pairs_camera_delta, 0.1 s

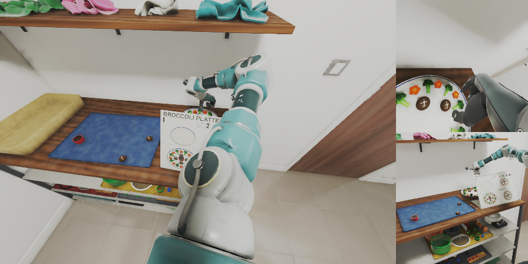R 53 -150 844, 0 67 75, 79 -46 40, 31, tips 15 15 124, 15 78 125, 6 44 70, -10 40 62, -21 39 56. Base. Head -76 48. Camera 640, 0 -67 -75

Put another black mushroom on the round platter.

position x=+0 y=-8 z=-8 rotation rx=-0.1 ry=+0.0 rz=+0.0 grip=+1 thumb thumb_x=+0 thumb_y=+0 thumb_z=+0 index index_x=+1 index_y=+0 index_z=+0 middle middle_x=+0 middle_y=+0 middle_z=+2 ring ring_x=+0 ring_y=+0 ring_z=+3 little little_x=+0 little_y=+1 little_z=+3 | base forward=+0 left=+0 turn_left=+0.0
